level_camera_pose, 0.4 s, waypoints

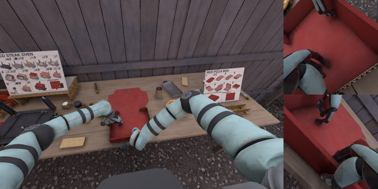R -37 675 285, 1 100 -5, -16 5 99, 15, tips 13 30 103, 18 57 105, 4 58 104. L -190 675 367, -36 92 -11, -88 -38 -28, 40, tips 12 -3 98, 13 -76 98, 5 -37 63. Base. Head -8 44. Camera 697, 0 71 71, 100 0 0
R491669321501600495484505599015t500500500i500500500m500500500 L453669342464592489412462472040t500500500i500500500m500500500 B500500500 E500500

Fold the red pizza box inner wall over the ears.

R490669322503598482484518597004m500500501 L452671341461591488413460473045i500490501m500501500
